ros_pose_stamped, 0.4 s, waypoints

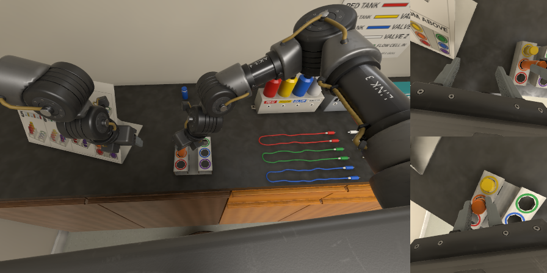R 466 31 89, 23 37 -90, 54 -82 -20, 26. L 458 200 147, 34 -5 -94, -15 -99 0, 70. Base. Head -7 56. Camera 121 -10 644, 55 -7 -83, -12 -99 0
right_pose: {position: {x: 0.4658, y: 0.0306, z: 0.0886}, orientation: {x: -0.940, y: -0.258, z: -0.163, w: 0.152}}
right_gripper: {position: 0.0263}
left_pose: {position: {x: 0.4579, y: 0.2000, z: 0.1467}, orientation: {x: 0.982, y: -0.073, z: 0.172, w: 0.015}}
left_gripper: {position: 0.0697}
base: {forward: 0.0000, left: 0.0000, turn_left: 0.000}
head: {pan: -0.121, tilt: 0.979}

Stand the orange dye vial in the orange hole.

right_pose: {position: {x: 0.4597, y: 0.0403, z: 0.0722}, orientation: {x: -0.939, y: -0.279, z: -0.191, w: 0.058}}
right_gripper: {position: 0.0143}
left_pose: {position: {x: 0.4575, y: 0.2010, z: 0.1467}, orientation: {x: 0.982, y: -0.073, z: 0.172, w: 0.015}}
base: {forward: -0.0001, left: 0.0000, turn_left: 0.001}
